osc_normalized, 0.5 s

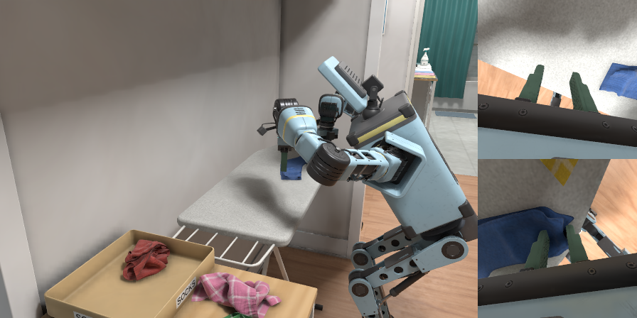R 342 -184 894, 4 4 -100, -69 -72 -5, 27. L 432 294 989, 1 0 -100, 20 -98 0, 40. Base. Camera 169 1583 1466, 30 -90 -33, -95 -32 -1

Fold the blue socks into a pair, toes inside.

[0.029, 0.033, 0.002, 0.001, 0.009, -0.003, 0.79, 0.000, 0.000, 0.000, 0.000, 0.000, 0.000, 0.26, 0.000, 0.000, 0.000]
